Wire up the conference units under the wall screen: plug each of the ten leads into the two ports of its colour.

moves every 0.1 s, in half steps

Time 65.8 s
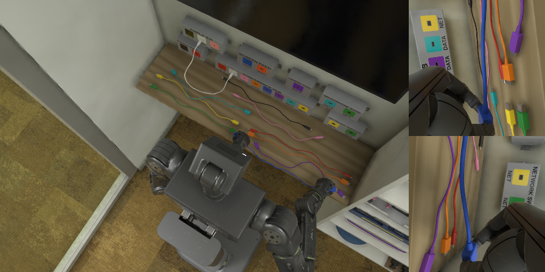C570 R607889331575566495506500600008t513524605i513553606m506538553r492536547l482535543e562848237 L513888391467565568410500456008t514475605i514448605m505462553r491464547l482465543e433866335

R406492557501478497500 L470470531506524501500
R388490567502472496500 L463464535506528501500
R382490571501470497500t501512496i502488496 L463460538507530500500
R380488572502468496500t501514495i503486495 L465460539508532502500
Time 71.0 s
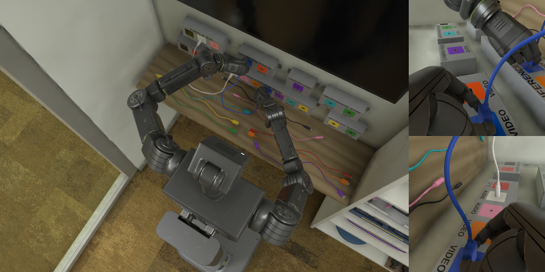C570 R544877436540567563415500553008t514525604i513553606m506538553r492536547l482535543e567849326 L521839450542566563416503554007t515474605i514447606m505462553r491464547l482465543e421824403

Rt499515495i502484494
Rt500517494i503482493
Rt500519493i503480492
Rt501520493i504479492
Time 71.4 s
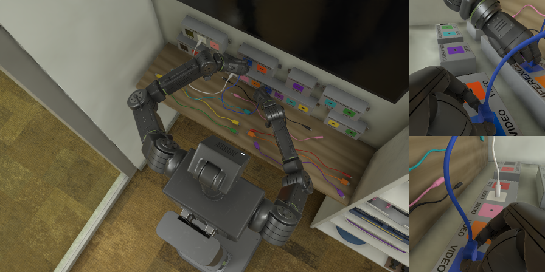C570 R544877436540567563415500553007t513526604i513553605m506538553r492536547l482535543e567849326 L521839450542566562416503554007t515474605i514447606m505462553r491464547l482465543e421824403

Rt500520493
R507502503501498497500t501527488i504473487 L503502505502502503500t501471487i504528486r500499500
R508502502498494494500t501529487i499472486 L503502508508506512500t501469486i504530485
R512502507496492493500t502530486i499472485 L505502511510506515500
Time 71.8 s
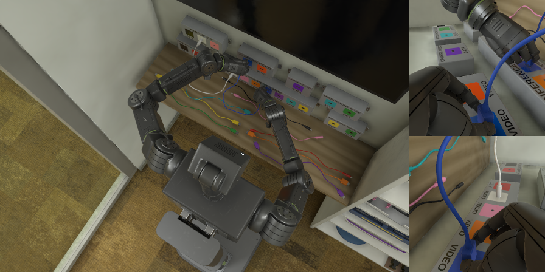C570 R545877436540566564414502551006t513526604i515553606m506538553r492536547l482535543e567848327 L521839450541566563417499556007t515474605i514447605m505462553r491464547l482465543e421824403

R518502513 L509504518508504512500
R519502514 L510504520504502507500
L509504518
R515502512t502527487i505470485
